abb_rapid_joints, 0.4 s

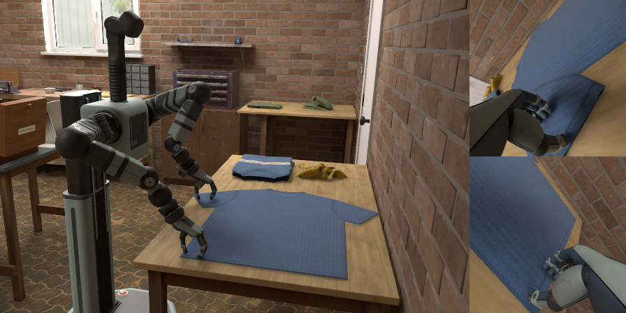R joints 119 72 33 117 27 26 -61, 463 -344 815, 1 0 -100, 100 2 0, 35, tips 13 16 104, 18 63 105, 4 64 105, -10 63 102. L joints 116 -15 38 137 66 30 76, 358 118 816, 0 0 -100, -93 -36 0, 38, tips 13 -14 104, 17 -65 106, 4 -65 105, -10 -65 102. Torso joints 705. Base. Camera 849 -1475 1438, -22 94 -26, 97 23 2
T_ROB_R: MoveAbsJ [119.0,72.0,32.6,116.5,27.4,26.2,-61.2], vmax, fine, tool0;
T_ROB_R: g_MoveTo 35.3;
T_ROB_R: Set_thumb [12.6,15.5,104.4];
T_ROB_R: Set_index [17.6,63.1,105.4];
T_ROB_R: Set_middle [3.6,63.7,105.0];
T_ROB_R: Set_ring [-10.2,63.4,102.2];
T_ROB_L: MoveAbsJ [116.4,-14.8,38.5,136.8,66.4,29.9,75.5], vmax, fine, tool0;
T_ROB_L: g_MoveTo 38.1;
T_ROB_L: Set_thumb [12.6,-14.0,104.3];
T_ROB_L: Set_index [17.4,-64.5,105.6];
T_ROB_L: Set_middle [3.7,-65.0,105.2];
T_ROB_L: Set_ring [-10.2,-65.4,102.1];
Set_torso [705.4];
Set_base [0.0,0.0,0.0];

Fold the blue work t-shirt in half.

T_ROB_R: MoveAbsJ [117.6,71.2,32.4,115.7,25.8,26.3,-61.5], vmax, fine, tool0;
T_ROB_R: g_MoveTo 35.0;
T_ROB_R: Set_thumb [12.2,15.8,104.6];
T_ROB_R: Set_index [17.5,63.2,105.9];
T_ROB_R: Set_middle [3.6,62.9,105.2];
T_ROB_R: Set_ring [-10.2,63.2,102.2];
T_ROB_L: MoveAbsJ [115.4,-15.1,37.7,135.9,66.1,30.4,75.2], vmax, fine, tool0;
T_ROB_L: g_MoveTo 38.3;
T_ROB_L: Set_thumb [12.9,-13.8,104.3];
T_ROB_L: Set_index [17.4,-64.3,105.5];
T_ROB_L: Set_middle [3.6,-64.9,105.2];
T_ROB_L: Set_ring [-10.2,-64.9,102.1];
Set_base [0.0,0.1,0.0];
